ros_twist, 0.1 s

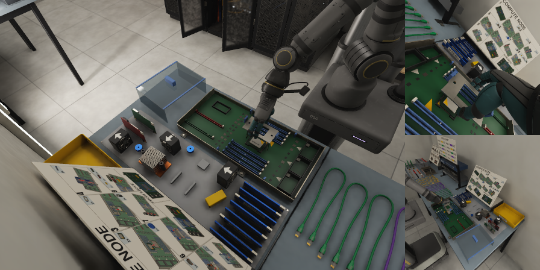R 387 -153 91, 2 1 -100, 100 0 2, 54, tips 13 6 104, 18 72 106, 3 73 105. Base. Camera 824 6 684, -42 -40 -81, -63 77 -5

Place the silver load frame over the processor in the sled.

twist: {linear: {x: 0.008, y: 0.001, z: -0.033}, angular: {x: 0.07, y: 0.04, z: 0.09}}
gripper: {position: 0.039}
thumb: {thumb_x: 0.000, thumb_y: 0.000, thumb_z: 0.000}
index: {index_x: 0.000, index_y: 0.000, index_z: 0.000}
middle: {middle_x: 0.000, middle_y: 0.000, middle_z: 0.000}
cmd_vel: {linear: {x: 0.000, y: 0.000}, angular: {z: 0.00}}
